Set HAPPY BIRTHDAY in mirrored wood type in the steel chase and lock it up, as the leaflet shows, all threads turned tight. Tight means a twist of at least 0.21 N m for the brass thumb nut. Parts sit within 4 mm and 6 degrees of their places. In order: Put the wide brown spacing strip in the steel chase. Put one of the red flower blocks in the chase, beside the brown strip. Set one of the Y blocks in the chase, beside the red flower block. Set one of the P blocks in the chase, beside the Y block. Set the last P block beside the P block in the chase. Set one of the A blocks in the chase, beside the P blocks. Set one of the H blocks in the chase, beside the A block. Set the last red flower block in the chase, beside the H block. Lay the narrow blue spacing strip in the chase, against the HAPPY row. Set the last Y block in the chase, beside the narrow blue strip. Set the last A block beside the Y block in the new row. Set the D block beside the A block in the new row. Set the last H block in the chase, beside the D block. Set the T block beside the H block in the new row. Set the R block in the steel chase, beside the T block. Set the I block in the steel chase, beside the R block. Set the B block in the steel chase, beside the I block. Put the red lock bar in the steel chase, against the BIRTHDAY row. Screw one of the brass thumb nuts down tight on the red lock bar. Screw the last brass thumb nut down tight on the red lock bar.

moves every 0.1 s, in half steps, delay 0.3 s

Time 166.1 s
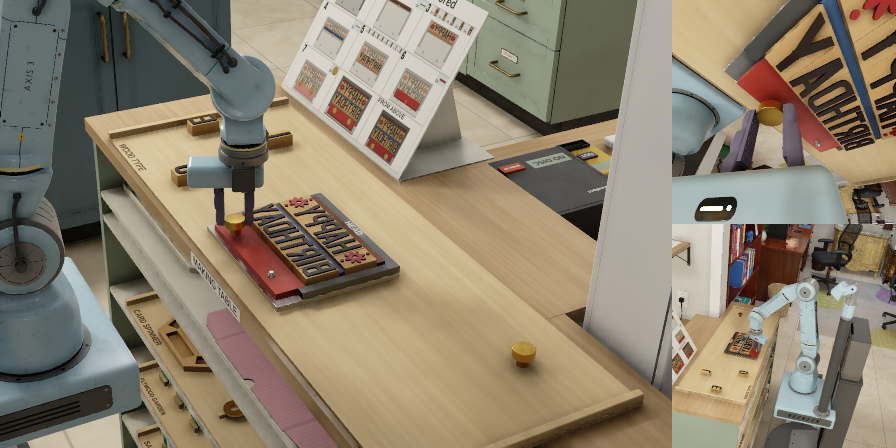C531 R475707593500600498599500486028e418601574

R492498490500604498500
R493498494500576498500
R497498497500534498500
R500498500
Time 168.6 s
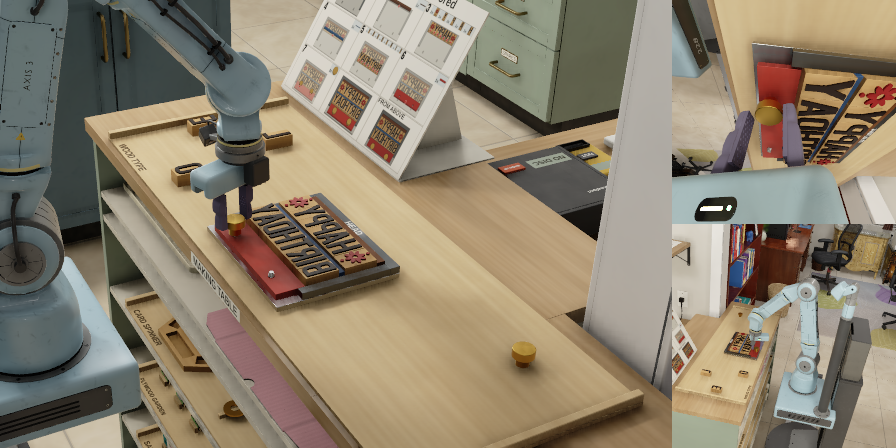C531 R474707597502600499552499585036e417601573

R486498497500406502500
R487498495500408500500
R489500494500408500500
R492500492500410500500
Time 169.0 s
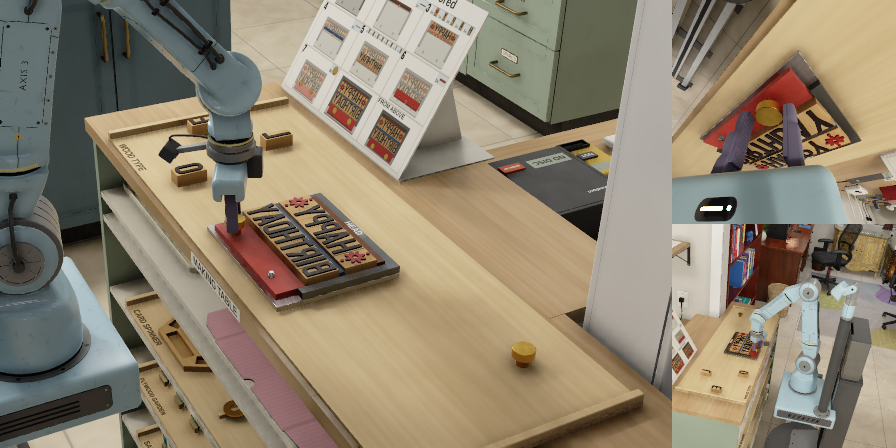C531 R471707597502600500481500598036e414601572

R492500490500410500500
R492500488500410500500
R497500487500410500500
R497500487500412500500
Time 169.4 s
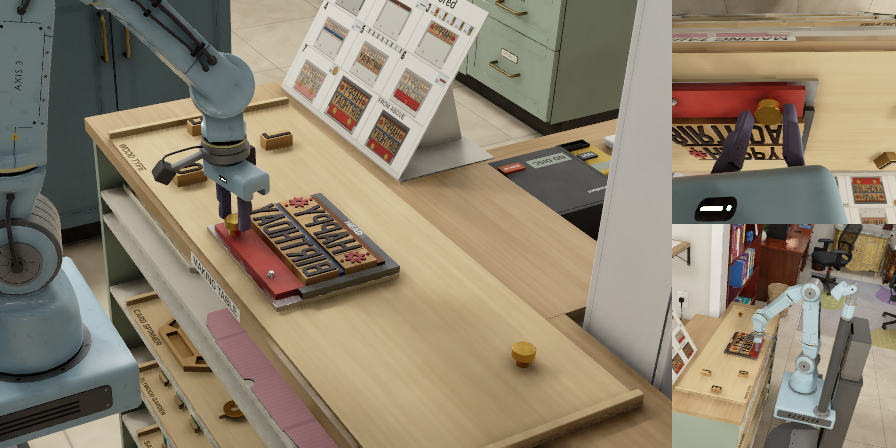C531 R468707596502600501422500563036e412600572

R499500487500412500500
R503500486500410500500
R505500487500410500500
R506502489500408500500
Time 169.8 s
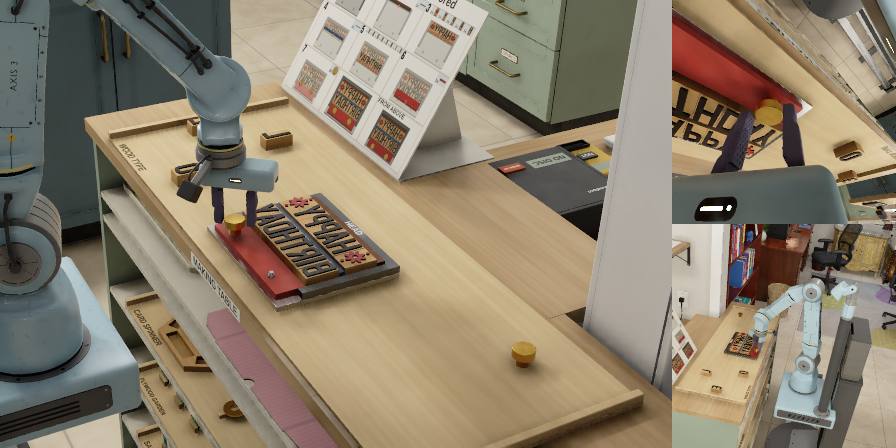C531 R468707593500600502400500499036e411600571

R508502490500408500500
R512500492500408500500
R513500495500412500500
R509500498500446500500
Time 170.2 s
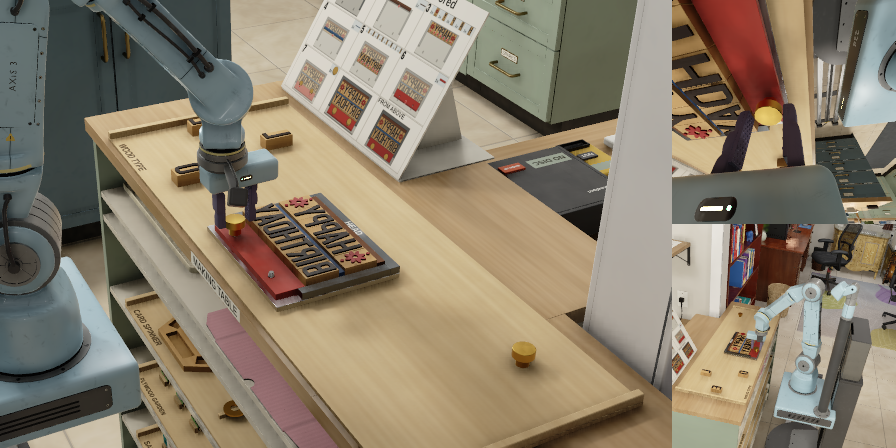C531 R469707590499600501424500435036e413600571

R502500498500480500500
hold
hold
R500500500500502500465
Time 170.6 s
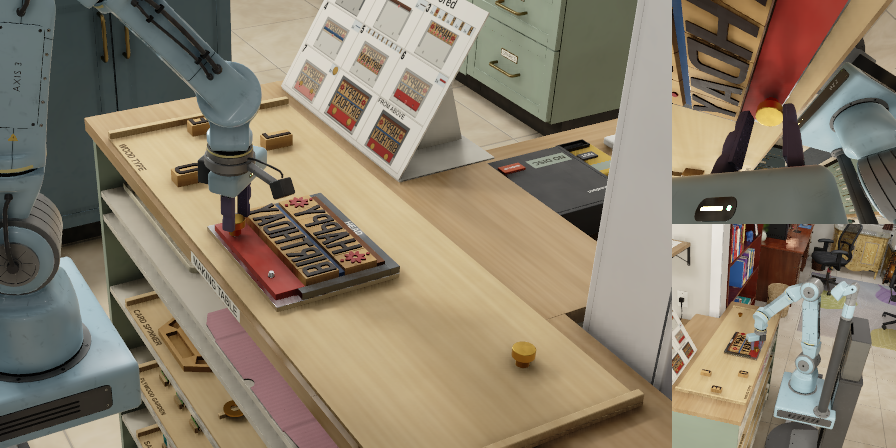C531 R471707589499600501465500406036e414600571

hold
hold
hold
R498500500500506500500
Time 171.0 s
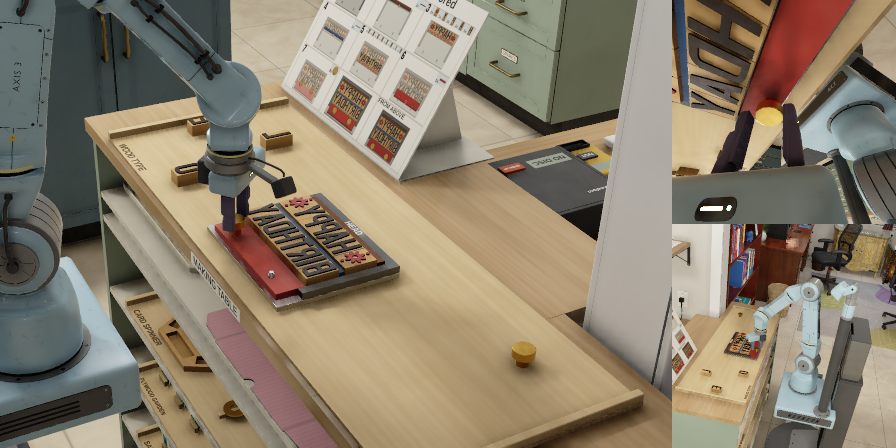C531 R471707589499600501466500406030e414600571

R496500501500540500500
R491500504500576500500
R490500506500592500500
R492500508500594500500
